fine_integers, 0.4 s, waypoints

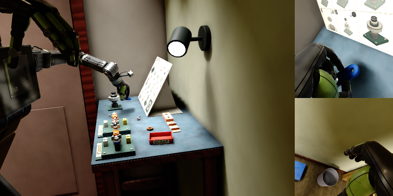R 441 -487 417, -1 0 -100, 100 0 -1, 96, tips 15 -12 123, 21 106 124, 4 106 125, -13 107 122, -28 104 102. L 411 483 68, 0 1 -100, -27 -96 -1, 10, tips 17 -29 106, 18 -63 108, 6 -43 68, -10 -41 61, -22 -41 55. Base. Camera 663 -946 459, -8 96 -26, 99 7 -8
44144,-48690,41695,-22162,-22174,126,9600,1495,-1203,12307,2111,10564,12424,395,10633,12533,-1254,10668,12163,-2815,10435,10223,41143,48310,6800,-31064,4278,-35,989,1736,-2851,10629,1768,-6339,10758,649,-4341,6792,-1037,-4144,6090,-2157,-4051,5522,0,0,0

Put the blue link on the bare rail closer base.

44156,-48728,41674,-22156,-22168,112,9600,1492,-1201,12307,2113,10562,12425,393,10631,12533,-1256,10666,12164,-2816,10434,10224,40950,36161,7973,-29523,10862,-83,849,1727,-2917,10582,1769,-6122,10674,646,-4342,6827,-1009,-4126,6112,-2118,-4044,5515,-7,-4,0
